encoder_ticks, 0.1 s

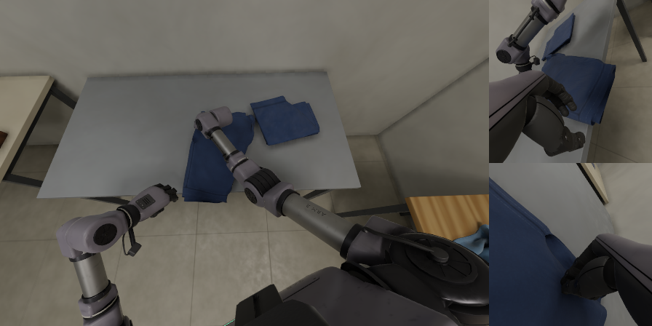R joints 44 -18 47 5 -54 -52, 700 -42 19, 24 -14 -96, 60 80 3, 0, tips 14 42 125, 21 50 126, 5 48 126, -11 47 122, -28 49 110. L joints 5 32 120 -121 89 132, 396 194 132, 16 6 -98, -37 93 0, 35, tips 15 -22 124, 23 -72 125, 5 -72 125, -13 -72 121, -33 -73 109. Torso joints 438. Base. Head -25 69. Camera 211 -24 726, 33 -15 -93, -42 -91 0
2543,1847,2587,2105,1432,1459,0,14,42,125,21,50,126,5,48,126,-11,47,122,-28,49,110,2109,2407,3413,676,3056,3547,35,15,-22,124,23,-72,125,5,-72,125,-13,-72,121,-33,-73,109,438,0,0,2048,1764,2829

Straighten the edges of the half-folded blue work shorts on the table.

2552,1844,2569,2103,1443,1462,0,16,56,121,20,42,123,5,44,124,-11,47,122,-29,49,110,2109,2407,3413,676,3056,3547,35,15,-22,124,22,-72,125,5,-72,125,-14,-73,121,-33,-73,109,438,0,0,2048,1765,2830
